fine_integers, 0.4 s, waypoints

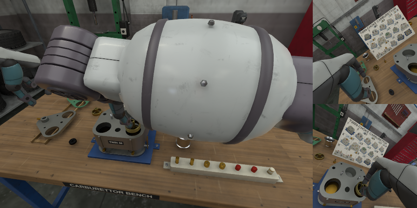R 694 -17 991, 6 -2 -100, 96 -28 6, 1, tips 22 43 153, 24 73 155, 8 55 79. L 703 280 1045, 1 0 -100, -100 2 -1, 23, tips 21 -28 153, 23 -88 154, 9 -54 93. Camera 385 -147 1284, 80 14 -59, 16 -99 -1
69376,-1697,99111,24769,18508,570,98,2151,4269,15299,2425,7268,15480,847,5547,7881,70311,28034,104518,-21882,22414,-44,2294,2104,-2765,15294,2252,-8787,15435,874,-5411,9320

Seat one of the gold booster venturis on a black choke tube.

69323,-1659,98754,24745,18506,435,0,2227,4784,15192,2431,6839,15369,847,5547,8031,70282,28069,104494,-21885,22413,-46,2280,2085,-2754,15292,2246,-8800,15432,867,-5422,9285
